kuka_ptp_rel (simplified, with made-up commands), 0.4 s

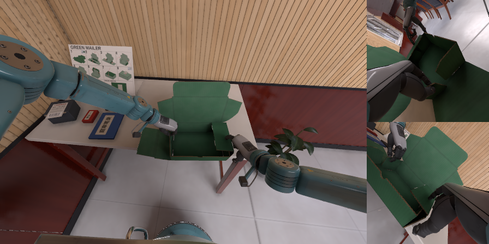R joints 48 62 -81 130 -10 -52 81, 442 -182 858, 34 11 -93, 89 28 36, 54, tips 15 1 124, 15 96 125, 6 44 74. L joints 108 19 -146 86 7 13 67, 523 85 838, 23 0 -97, -2 100 0, 0, tips 18 -41 123, 19 -53 124, 7 -45 62. Torso joints 305. Base. Head 3 49. Camera 146 4 1358, 66 3 -75, 5 -100 0

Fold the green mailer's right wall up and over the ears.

R: PTP_REL {A1 -3.04, A2 -11.31, A3 2.61, A4 1.27, A5 -1.05, A6 -25.16, A7 3.70}
R: GRIP(49.9)
R: SET_index({index_x 0.1, index_y -1.2, index_z 0.1})
